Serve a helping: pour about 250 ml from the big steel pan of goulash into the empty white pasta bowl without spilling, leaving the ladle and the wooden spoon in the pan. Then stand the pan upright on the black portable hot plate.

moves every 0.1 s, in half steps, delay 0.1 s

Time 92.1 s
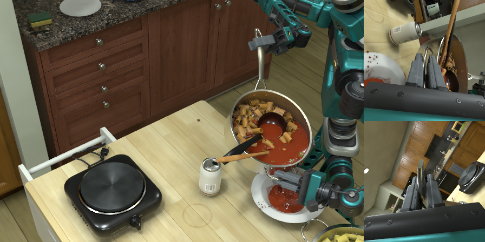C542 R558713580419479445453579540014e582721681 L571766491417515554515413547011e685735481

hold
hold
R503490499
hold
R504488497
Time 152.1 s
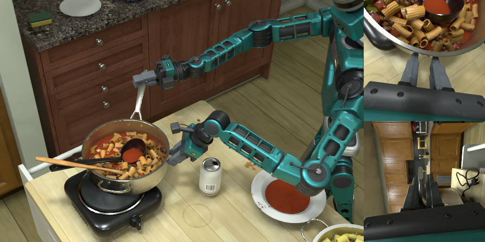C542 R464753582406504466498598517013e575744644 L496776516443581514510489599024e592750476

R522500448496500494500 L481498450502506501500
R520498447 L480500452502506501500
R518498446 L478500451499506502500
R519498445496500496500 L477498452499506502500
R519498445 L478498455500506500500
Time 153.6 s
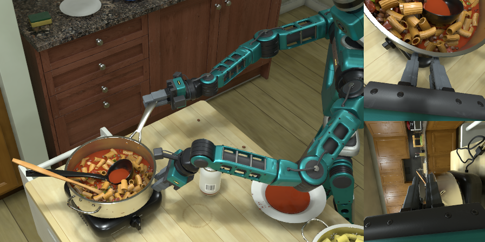C542 R474754556406509468504599516012e578742625 L486775491444580521522490597024e589748478

hold
hold
hold
hold
hold
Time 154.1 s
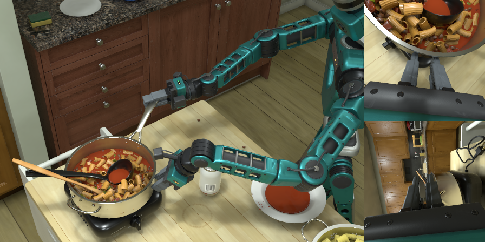C542 R474754556406509468504599516012e578742625 L486775491444580521521490597024e589748478

hold
hold
hold
hold
hold
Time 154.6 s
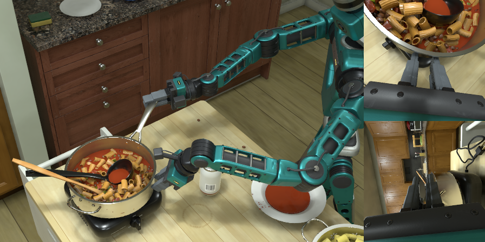C542 R474754556406509468504599516012e578742625 L486775491444580521521490597024e589748478

hold
hold
hold
hold
hold
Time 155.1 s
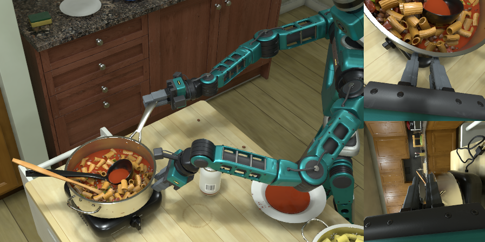C542 R474754556406509468504599516012e578742625 L486775491444580521521490597024e589748478

hold
hold
hold
hold
hold
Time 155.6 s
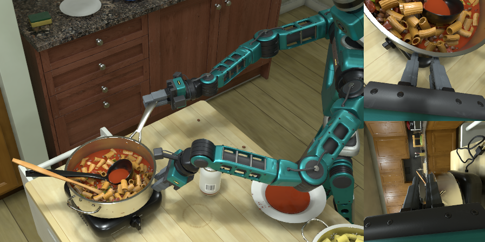C542 R474754556406509468504599516012e578742625 L486775491444580521521490597024e589748478

hold
hold
hold
hold
hold
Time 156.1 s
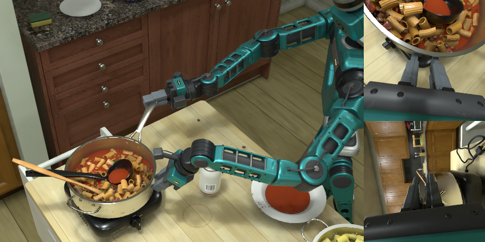C542 R474754556406509468504599516012e578742625 L486775491444580521521490597024e589748478

hold
hold
hold
hold
hold
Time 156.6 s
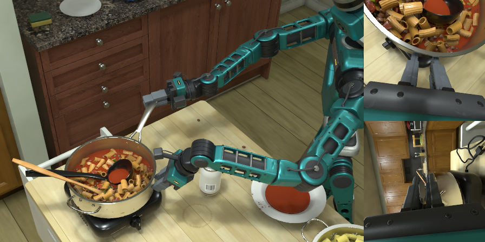C542 R474754556406509468504599516012e578742625 L486775491444580521521490597024e589748478

hold
hold
hold
R500502496497500501540
R500502496497500501540
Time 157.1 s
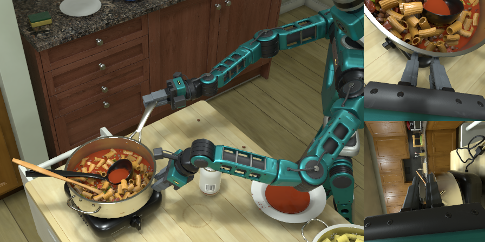C542 R474754556406509468504599516012e578742625 L486775491444580521521490597024e589748478

R500502496498500499540
R498506504498500499533
R498504504
hold
hold
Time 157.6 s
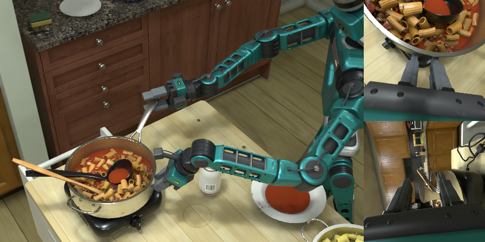C542 R474754556406509467504599515053e579742625 L486775491444580521522490597024e589748478

hold
R504502502500500500515 L502498501
R515500505 L510490498
R529498513500502500522 L519480494500500500521
R547494517e487500570 L532466489
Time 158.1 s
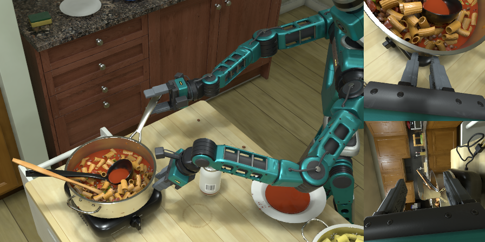C542 R476754556406509467504599515074e578743627 L488774491444580521522490597024e590748477

R559494521500500500515 L540458487500500500540
R562494523 L540456487
R563492521 L540458487501500498540
R562488520 L540458487501500498539
R562480520 L542458488500500500540
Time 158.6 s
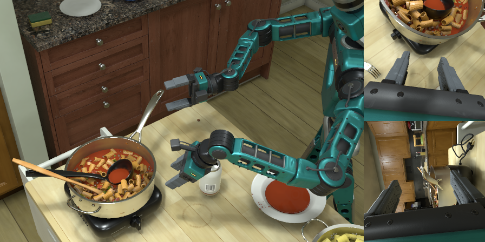C542 R491752562406509468504599515094e575744646 L497764488444580521521490597054e598743471

R561472522 L540458487
R557470520 L538460488
R546476516e500484527 L530468490
R530482511 L519478494
R513490505 L508490497
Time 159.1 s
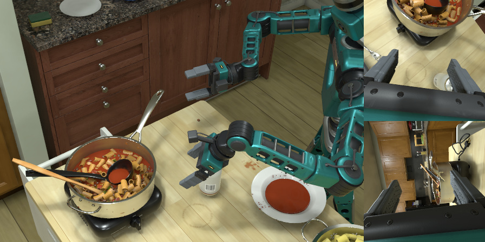C542 R508745568406509467504599515094e575742657 L508752484444580521521490597094e606737466

L503498499
hold
hold
R501500498
hold
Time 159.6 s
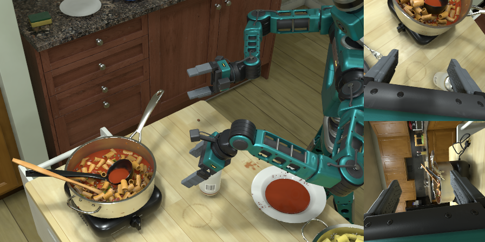C542 R509744568406509467504599515094e575741658 L509751484444580521521490597094e607736465

R501502498 L497502501
hold
hold
hold
hold
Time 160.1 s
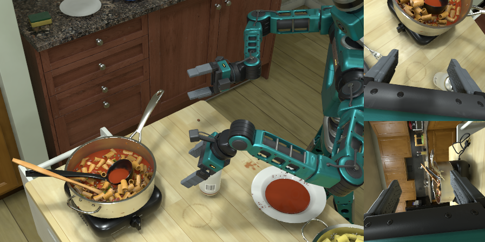C542 R509745568406509468504599515094e575742658 L509752484444580521521490597094e607736466

hold
hold
hold
hold
hold
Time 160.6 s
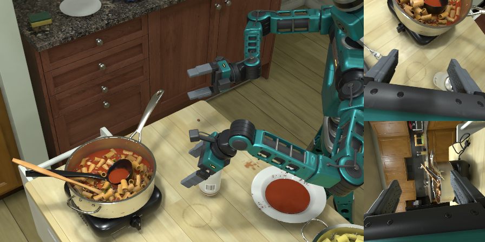C542 R509745568406509468504599515094e575742658 L509752484444580521521490597094e607736466

hold
hold
hold
hold
hold
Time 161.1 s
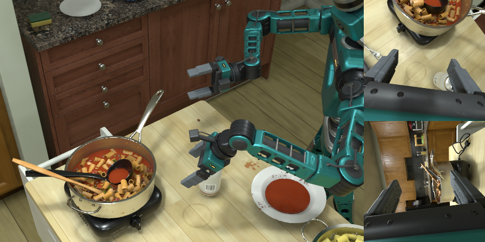C542 R509745568406509468504599515094e575742658 L509752484444580521521490597094e607736466

hold
hold
hold
hold
hold
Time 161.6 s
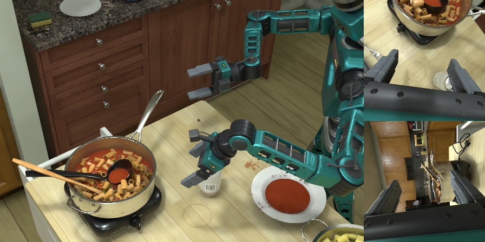C542 R509745568406509468504599515094e575742658 L509752484444580521521490597094e607736466

hold
hold
hold
hold
hold
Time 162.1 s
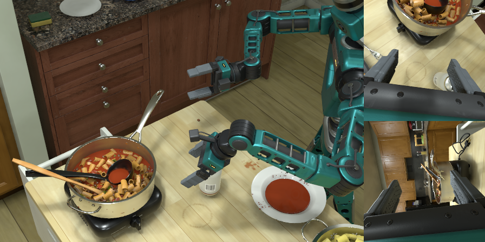C542 R509745568406509468504599515094e575742658 L509752484444580521521490597094e607736466

hold
hold
hold
hold
hold
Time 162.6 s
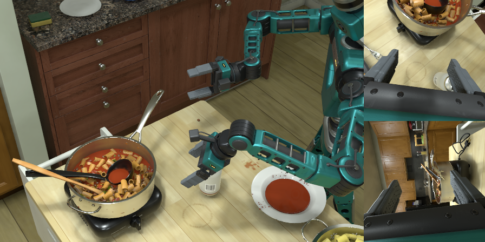C542 R509745568406509468504599515094e575742658 L509752484444580521521490597094e607736466

hold
hold
hold
hold
hold
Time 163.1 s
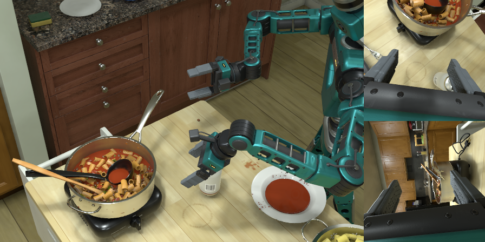C542 R509745568406509468504599515094e575742658 L509752484444580521521490597094e607736466

hold
hold
hold
hold
hold
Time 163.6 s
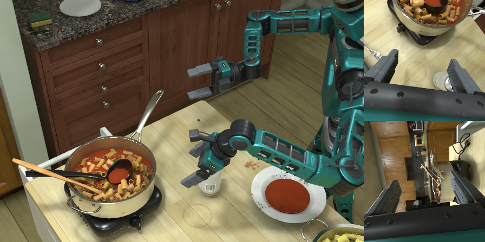C542 R509745568406509468504599515094e575742658 L509752484444580521521490597094e607736466

hold
hold
hold
hold
hold
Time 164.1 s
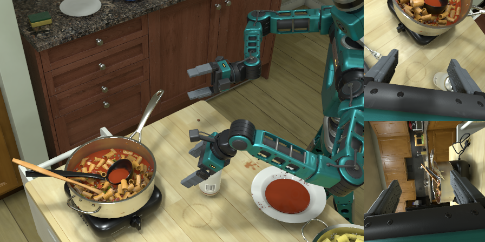C542 R509745568406509468504599515094e575742658 L509752484444580521521490597094e607736466

hold
hold
hold
hold
hold
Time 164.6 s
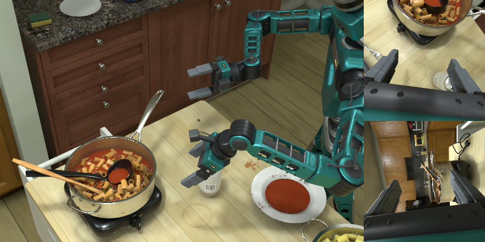C542 R509745568406509468504599515094e575742658 L509752484444580521521490597094e607736466

done
